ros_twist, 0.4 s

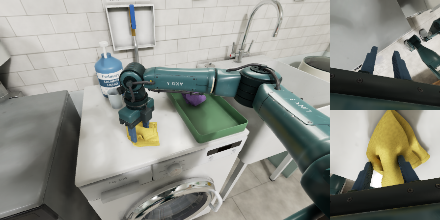R 483 -76 879, -2 3 -100, 60 -80 -3, 53. L 395 324 994, 11 -13 -99, -75 -66 0, 32. Base. Head -20 39. Camera 109 -30 1277, 73 -27 -63, -34 -94 0

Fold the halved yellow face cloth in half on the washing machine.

right_twist: {linear: {x: -0.002, y: 0.001, z: -0.006}, angular: {x: -0.18, y: -0.13, z: 0.01}}
right_gripper: {position: 0.046}
left_twist: {linear: {x: 0.000, y: 0.000, z: 0.000}, angular: {x: 0.00, y: 0.00, z: 0.00}}
left_gripper: {position: 0.032}
cmd_vel: {linear: {x: 0.000, y: 0.000}, angular: {z: 0.000}}
head: {pan: 0.00, tilt: 0.00}
